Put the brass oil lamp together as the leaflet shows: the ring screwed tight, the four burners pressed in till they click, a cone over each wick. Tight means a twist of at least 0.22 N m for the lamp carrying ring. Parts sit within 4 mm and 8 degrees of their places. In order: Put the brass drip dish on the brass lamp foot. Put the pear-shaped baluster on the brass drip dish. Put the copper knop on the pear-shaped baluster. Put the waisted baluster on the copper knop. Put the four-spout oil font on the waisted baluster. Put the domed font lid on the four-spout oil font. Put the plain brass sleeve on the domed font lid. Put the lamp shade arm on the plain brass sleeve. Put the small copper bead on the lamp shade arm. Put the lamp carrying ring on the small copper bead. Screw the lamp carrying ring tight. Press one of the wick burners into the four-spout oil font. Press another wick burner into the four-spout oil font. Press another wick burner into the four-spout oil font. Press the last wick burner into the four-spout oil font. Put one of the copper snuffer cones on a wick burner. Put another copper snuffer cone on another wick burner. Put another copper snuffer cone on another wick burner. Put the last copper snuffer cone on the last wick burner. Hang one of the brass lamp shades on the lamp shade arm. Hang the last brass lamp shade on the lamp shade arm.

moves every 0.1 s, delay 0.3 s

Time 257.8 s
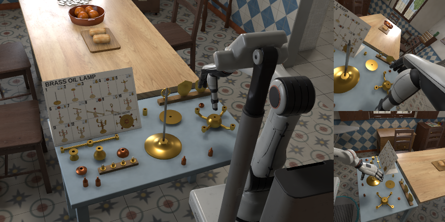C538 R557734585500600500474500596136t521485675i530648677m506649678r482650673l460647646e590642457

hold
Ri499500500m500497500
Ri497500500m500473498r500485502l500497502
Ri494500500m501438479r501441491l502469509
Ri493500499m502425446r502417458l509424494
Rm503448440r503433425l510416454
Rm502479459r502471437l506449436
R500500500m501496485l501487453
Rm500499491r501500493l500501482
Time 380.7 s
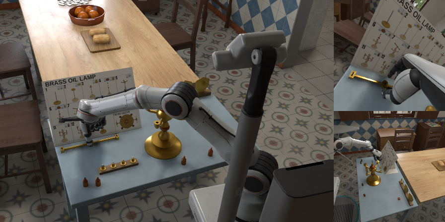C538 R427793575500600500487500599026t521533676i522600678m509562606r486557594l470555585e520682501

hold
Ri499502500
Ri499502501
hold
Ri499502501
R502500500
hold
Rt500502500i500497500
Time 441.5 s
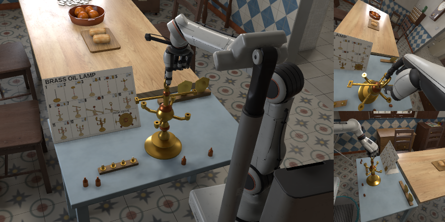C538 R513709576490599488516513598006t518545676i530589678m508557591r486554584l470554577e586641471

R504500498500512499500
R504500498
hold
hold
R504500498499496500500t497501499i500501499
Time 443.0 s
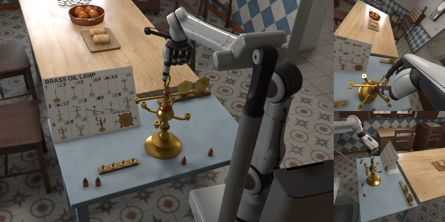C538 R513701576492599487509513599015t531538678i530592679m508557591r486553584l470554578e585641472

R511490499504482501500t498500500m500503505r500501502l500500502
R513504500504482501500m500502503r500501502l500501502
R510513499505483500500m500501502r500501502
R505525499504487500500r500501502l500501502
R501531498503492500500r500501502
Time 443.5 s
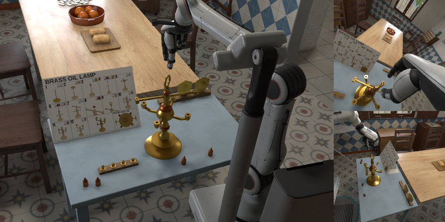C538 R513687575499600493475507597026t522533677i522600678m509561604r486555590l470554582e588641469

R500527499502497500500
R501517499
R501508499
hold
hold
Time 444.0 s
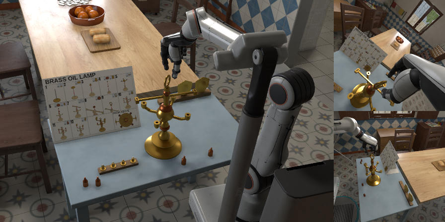C538 R514699575501600499455501589026t522533677i522600678m509561605r486557593l469555584e591641464

hold
hold
R499505501
R496510503501499501500
R497513502
R500513500
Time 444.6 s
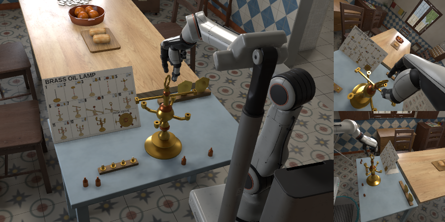C538 R514701575501600500455501589026t522533677i522600678m509561605r486557593l469555584e592641463

R501511500
R501508500
R501504500
hold
hold
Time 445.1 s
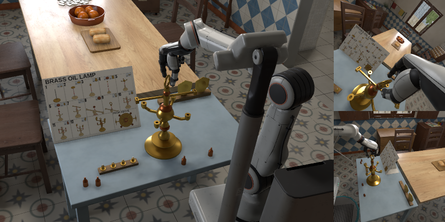C538 R513708576500600500454500589026t522533677i522600678m509561605r486557594l469555584e591641464

hold
Rt501511500i504491500m499499492r499499494l501499495
hold
Ri504491500m499499493r500498495l501499495
Ri503495500m499498494r500498495l501499497
Ri503497500m500497495
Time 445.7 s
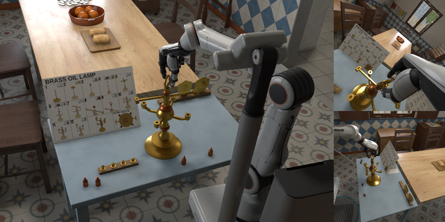C538 R513709576500600500454500589018t522539677i524595679m508561600r486556590l470555582e591641464

Ri503499500m500497495r500499497
hold
hold
hold
R501499499500504500500
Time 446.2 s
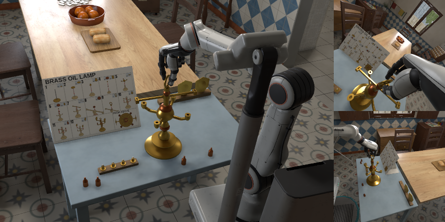C538 R513709576500600500454500589007t523544677i530588678m508557591r486554584l470553577e591641464

R501499499500511500500
R501499498500516500500
R502500499499518500500
R501500499499518500500
R501500499500518500500
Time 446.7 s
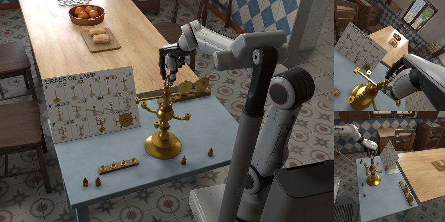C538 R513709576500600500464500593007t523544677i530588678m508557591r486554584l470553577e591641464

R501499499500518500500
R501499499500518500500
R501499499500518499500t500501499
R501499499500518499500i499499499
R501500499500518500500t502503499
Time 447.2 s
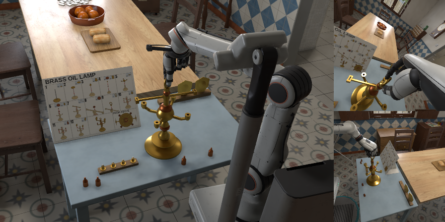C538 R513709576498600500499500600007t522544677i530588679m508557591r486554584l470553577e590641466

R502500499500518500500t504504499i497497498
R502499499500519500500t507505499i497496498
R502499499500520500500t509506499i497495498
R503499499500515499500t510506500i498494499
R503499499500508499500
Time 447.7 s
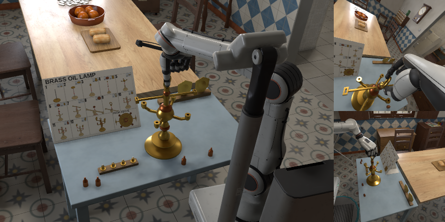C538 R513709575497600501532500595007t517544676i530589678m508557591r486554584l470553577e586641471

hold
hold
hold
R502500499500504500500
R501501500500508500500
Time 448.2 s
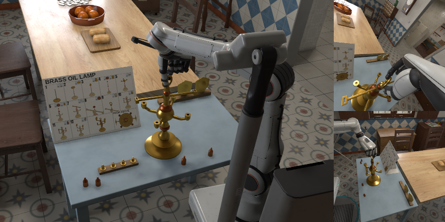C538 R513709575498600502547499588007t519545677i529588678m508557591r486554584l470553577e581641475

R501501500499510500500
R501501500498511499500
R501501500498511498500
R501501500498509498500
R501501500499508499500
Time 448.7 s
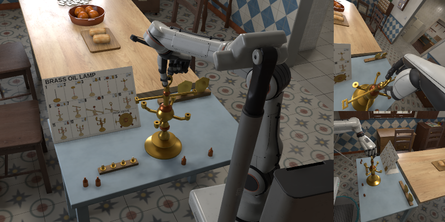C538 R513709575497600501556500583007t518544677i529588678m508557591r486554584l470553577e579642476

R502501500500508499500
R502500500500508499500t508500500i502500500
R502500500499508500500t509501499
R502501500499508500500t511503499i502500500
R501500500500507500500t512505498
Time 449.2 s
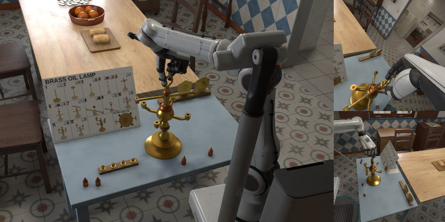C538 R512709575499600500567500574007t518544677i529588678m508557591r486554584l470553577e574643481

R501500500500507500500t514507498i498500500
R501500500500508500500t516508498i497500500
R501500501499508500500
R501500501499508500500
R501499500500508500500
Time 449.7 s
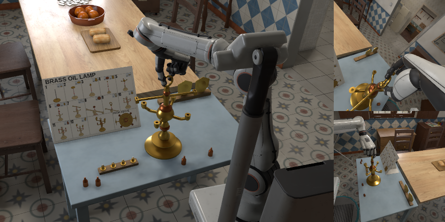C538 R512709575499600500575501566007t518544676i532588678m508557591r486554584l470553577e571644483

R502499500500508500500
R502500501500508500500
R502500501499508500500
R502499500499508500500
R502500500500508500500t509499502i499499500
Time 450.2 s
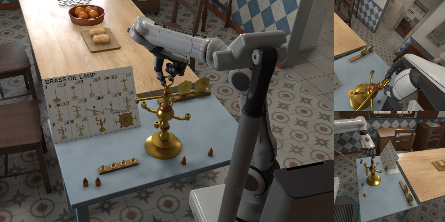C538 R512709575499600500583500556007t520545676i531589678m508557591r486554584l470553577e568645485

R502500500500508500500t510499502i498498499
R502500500499508500500t511500502i497497499
R502500499499508500500t513502501
R502500499500509500500t515504500i497497499
R502500499500509500500t516506498
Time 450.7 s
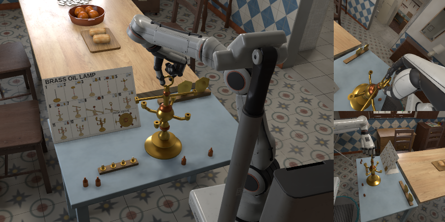C538 R512709575499600500589500546008t519543677i531588678m508557591r486554584l470553577e565646488

R502500499500508500500
R502500499500508500500
R502500499500509500500
R502499499500509500500
R501499499500508500500
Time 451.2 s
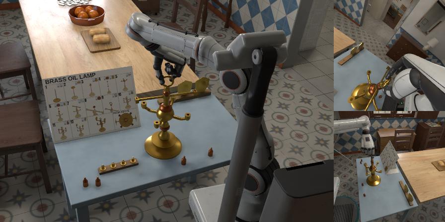C538 R512709575499600500594501535007t521544677i529588678m508557591r486554584l470553577e562648491

R501499499500508499500
R502499499500509499500
R502499499500508500500
R502500499
R502500499500505500500
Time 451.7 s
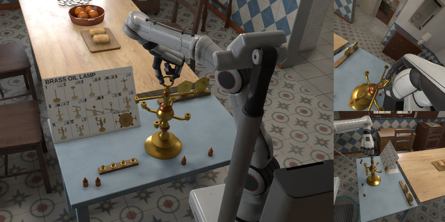C538 R512709575499600501597501523007t521544677i529588678m508557591r486554584l470553577e559649493

R502499499500505500500
R502499499500499500500
R502499499
hold
hold
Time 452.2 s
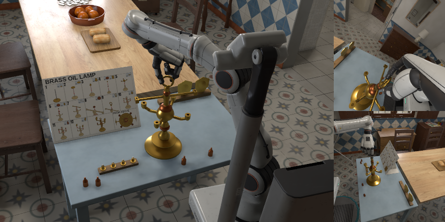C538 R512709575499600501598501519008t520544677i529588678m508557591r486554584l470553577e558650495

hold
R501499499500503500500
R501500499500506500500
R501500499500508500500
R501500499500509499500
R501500498499508499500
R502499499500500500500
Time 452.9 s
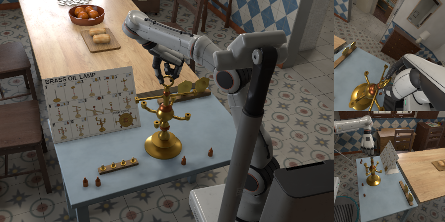C538 R512709575499600501598501519007t521544677i529588678m508557591r486554584l470553577e558650495

R502499499t514500500i501498500
Rt515500500i501497500
Rt515501499i501496499
Rt516502499i499495499
Rt516503499i497495499
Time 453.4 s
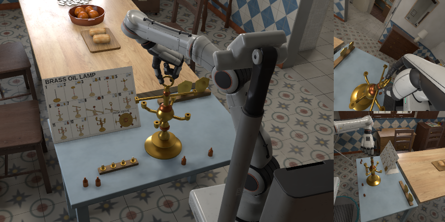C538 R511709575499600501599500517007t520544677i530589678m508557591r486554584l470553577e557651495

R501499501500497500500t517504499i497494498
R502499500501490501500
R502499500501486501500
R502498501500485500500
R502498501500485499500
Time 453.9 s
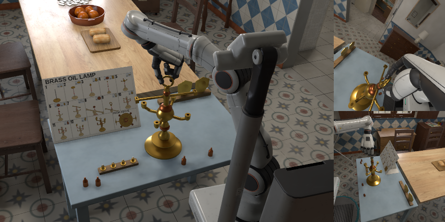C538 R512709574500600500598500522007t522544677i530588678m508557591r486554584l470553577e557650495

R502498501501485499500t506499501i501502501
R501498501501483500500t504498501i502505501
R501498501501483500500t501497501i502507502
R502498501501484500500t498499500i500502500
R502498500500483500500t496500500i499498500
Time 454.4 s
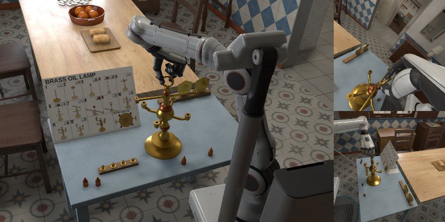C538 R512709574501600500586499550006t530544677i530587678m508557591r486554584l470553577e564646488

R501500499500504500500t501501499i499497499
Rt504501500
hold
hold
Rt499501499
